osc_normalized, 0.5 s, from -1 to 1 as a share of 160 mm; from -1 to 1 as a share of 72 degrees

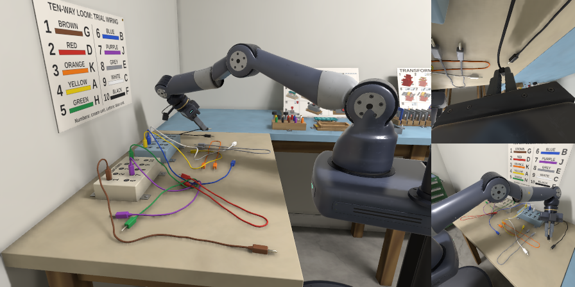R 624 -229 59, -45 -45 -77, 72 -70 -1, 11. Base. Camera 193 771 349, 33 -89 -32, -94 -35 -1

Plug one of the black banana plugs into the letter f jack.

[0.076, 0.462, 0.501, 0.275, -0.326, -0.043, 1.00, 0.000, 0.000, 0.000]
